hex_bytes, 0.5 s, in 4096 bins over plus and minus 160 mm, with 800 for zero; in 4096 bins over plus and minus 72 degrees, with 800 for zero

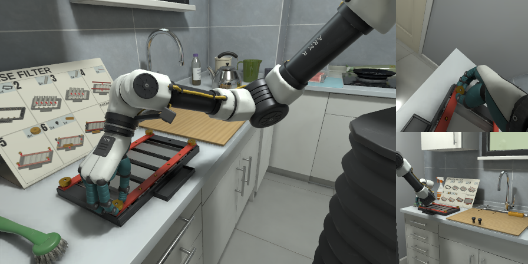R -171 315 345, 0 100 1, -41 1 -91, 16, tips 14 32 124, 24 63 125, 6 63 125, -10 40 63, -21 40 57. Base. Camera 359, -1 43 91, 100 2 0

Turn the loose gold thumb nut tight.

8048127FD805807E3FFC38008008008008008008008008008018067CC7F98047DC800800800
